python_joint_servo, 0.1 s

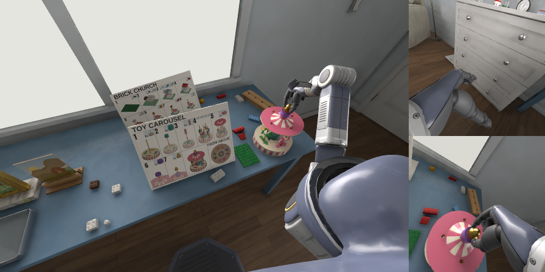R joints 69 53 -30 78 36 -86 -10, 477 -577 1005, 1 0 -100, 94 -35 1, 12, tips 7 25 125, 23 61 126, 7 45 70, -10 42 61, -22 41 55. L joints -42 -37 2 67 -28 -84 -134, 46 438 629, 37 67 -64, 87 -49 0, 96, tips 15 12 123, 21 -106 124, 4 -106 125, -13 -107 122, -28 -104 102. Torso joints 607. Base. Head -22 50. Camera 103 -30 1464, 60 -24 -77, -37 -93 0
right.servo_j([1.200, 0.925, -0.523, 1.356, 0.635, -1.507, -0.177])
right.gripper.move(0.012)
right.move_thumb(0.007, 0.025, 0.125)
right.move_index(0.023, 0.061, 0.126)
right.move_middle(0.007, 0.045, 0.070)
right.move_ring(-0.010, 0.042, 0.061)
right.move_little(-0.022, 0.041, 0.055)
left.servo_j([-0.736, -0.653, 0.028, 1.175, -0.490, -1.471, -2.335])
left.gripper.move(0.096)
left.move_thumb(0.015, 0.012, 0.123)
left.move_index(0.021, -0.106, 0.124)
left.move_middle(0.004, -0.106, 0.125)
left.move_ring(-0.013, -0.107, 0.122)
left.move_little(-0.028, -0.104, 0.102)
torso.move(0.607)
base.move(0.000, 0.000, 0.000)
head.move(-0.379, 0.875)

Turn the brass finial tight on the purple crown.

right.servo_j([1.200, 0.925, -0.524, 1.358, 0.634, -1.509, -0.175])
right.move_thumb(0.007, 0.023, 0.125)
right.move_index(0.023, 0.063, 0.126)
right.move_middle(0.007, 0.045, 0.069)
right.move_little(-0.021, 0.041, 0.055)
